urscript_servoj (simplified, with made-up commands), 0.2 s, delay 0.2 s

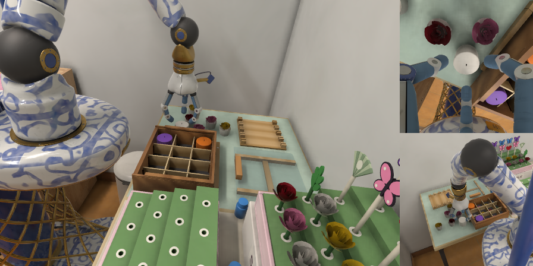R joints -82 34 -56 128 47 40 82, 353 202 871, 1 2 -100, 1 -100 -2, 57, tips 0 -37 147, 32 18 146, -31 18 147. Torso joints 524. Base. Camera 441 -452 1247, -3 83 -55, 99 9 8
servoj([-1.4233, 0.5904, -0.9714, 2.2385, 0.8150, 0.6981, 1.4322])
rq_move(152)
set_thumb([0.000, -0.037, 0.147])
set_index([0.032, 0.018, 0.146])
set_middle([-0.031, 0.018, 0.147])
set_torso([0.524])
set_base([0.000, 0.000, 0.0000])

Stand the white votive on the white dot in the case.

servoj([-1.3344, 0.6126, -0.8694, 2.2721, 0.9258, 0.6144, 1.3247])
rq_move(169)
set_thumb([0.000, -0.032, 0.147])
set_index([0.028, 0.016, 0.146])
set_middle([-0.027, 0.015, 0.147])
set_base([0.000, 0.000, 0.0001])
